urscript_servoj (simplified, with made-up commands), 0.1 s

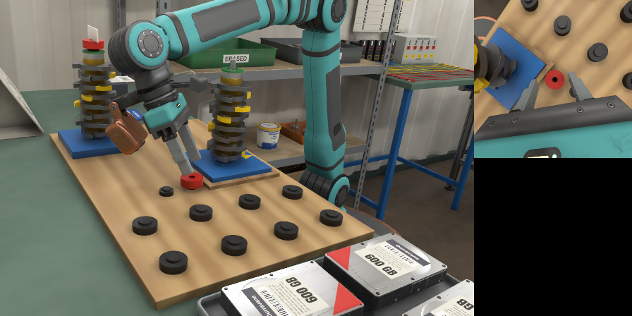R joints -26 13 90 21 93 52, 621 363 928, -40 21 -89, 46 89 0, 60. Camera 833 1107 1255, -35 -86 -38, -93 35 8
servoj([-0.4532, 0.2210, 1.5755, 0.3718, 1.6282, 0.9027])
rq_move(117)

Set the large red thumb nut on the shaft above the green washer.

servoj([-0.4542, 0.2264, 1.5859, 0.3717, 1.6133, 0.8981])
